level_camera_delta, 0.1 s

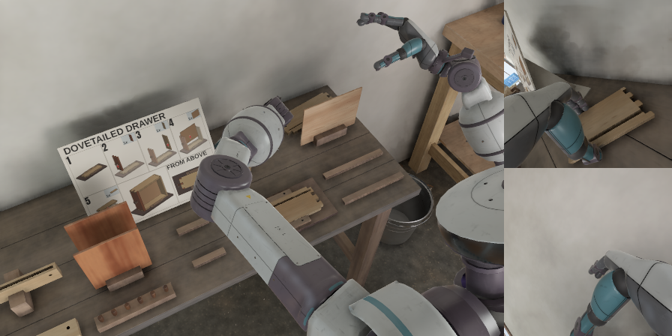R 289 796 1032, -98 -2 -18, -17 -32 93, 119, tips 21 -14 152, 30 130 154, 6 130 155. L -77 1242 1032, -1 100 1, 99 1 -12, 84, tips 21 -7 154, 30 -111 155, 6 -112 154. Base. Camera 1266, -2 79 62, 100 3 0

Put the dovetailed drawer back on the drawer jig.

R500500500t500500500i500500500m500500500 L500487500500500500485t501472498i500518500m500508500 B500500500
